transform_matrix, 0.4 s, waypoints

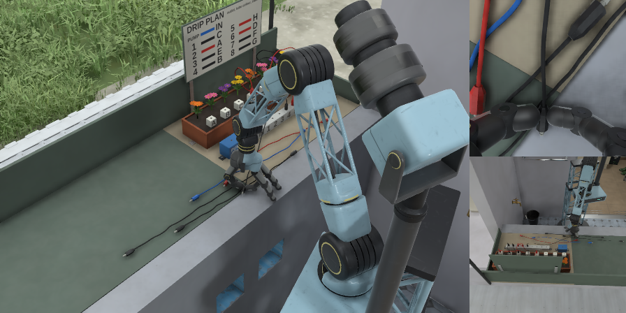R 529 -294 919, -4 9 -99, -97 -25 2, 6, tips 0 -20 157, 30 117 164, 0 9 160, -30 108 170. Camera -88 957 2276, 36 -67 -65, -88 -47 0
matrix: 0.250 -0.967 -0.043 0.529 -0.963 -0.253 0.092 -0.294 -0.100 0.019 -0.995 0.919; gripper: 0.006; thumb: 0.000 -0.020 0.157; index: 0.030 0.117 0.164; middle: 0.000 0.009 0.160; ring: -0.030 0.108 0.170

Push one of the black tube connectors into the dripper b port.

matrix: 0.245 -0.969 -0.024 0.531 -0.964 -0.246 0.100 -0.303 -0.103 -0.001 -0.995 0.961; gripper: 0.000; thumb: 0.000 -0.002 0.147; index: 0.030 0.104 0.172; middle: 0.000 -0.019 0.140; ring: -0.030 0.098 0.175
